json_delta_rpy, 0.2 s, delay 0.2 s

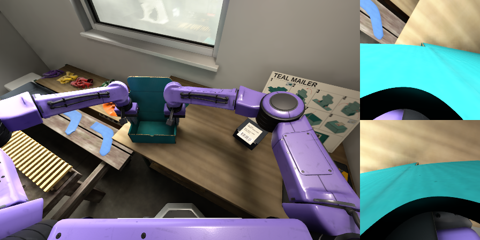R 538 24 91, 9 0 -100, -2 -100 0, 9. L 544 244 88, 8 -1 -100, -2 -100 1, 9. Base. Head 0 52. Camera 125 3 635, 62 0 -79, 0 -100 0

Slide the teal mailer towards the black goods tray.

{"right": {"position": {"x": 0.0, "y": -0.7, "z": -0.1}, "grip": 0.09}, "left": {"position": {"x": 0.5, "y": -0.3, "z": 0.4}, "grip": 0.09}, "base": {"forward": 0.3, "left": 0.0, "turn_left": -5.3}}
